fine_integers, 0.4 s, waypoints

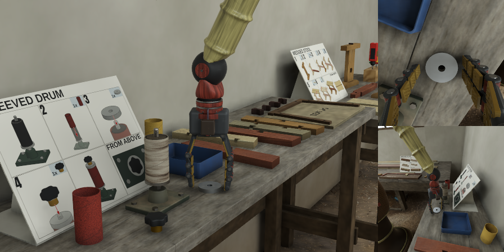R 614 140 24, 0 0 -100, -83 -55 0, 76. Camera -155 1088 475, 64 -73 -25, -75 -66 -1
61425,13970,2409,-27681,14839,-68,7599

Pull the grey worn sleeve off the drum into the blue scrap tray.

61772,15699,17384,-28256,13727,-41,7597
